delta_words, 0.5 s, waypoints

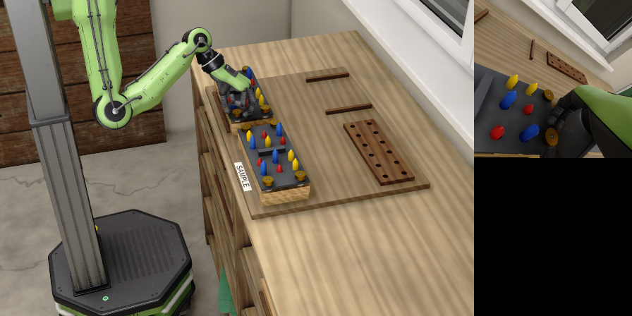R -35 969 1500, -3 99 -12, 97 0 -23, 36, tips 14 21 124, 24 72 125, 7 72 125, -10 40 66. Base. Camera 1060, -2 60 80, 100 4 0

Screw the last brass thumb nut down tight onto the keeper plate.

R right 0 tipnear 7 ccw 13 tipleft 1 close 1t499500500i500500500m500500500r500500500 B500500500
